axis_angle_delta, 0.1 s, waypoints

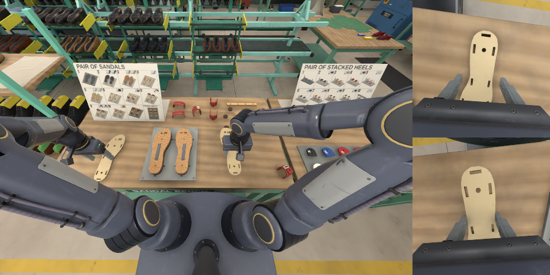R 331 -123 61, -1 -1 -100, 1 100 -1, 55. L 319 483 48, 0 0 -100, -3 100 0, 76. Base. Head 0 56. Camera 43 1 626, 56 0 -83, 0 -100 0

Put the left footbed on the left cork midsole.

right position: 0.8 8.0 1.2; rotation: 0.80 -0.59 0.07 0.7; gripper: 4.6
left position: 0.0 0.1 -2.9; rotation: -0.22 -0.24 0.95 0.7
base: 0.0 0.0 0.0
head: -0.1 -0.3
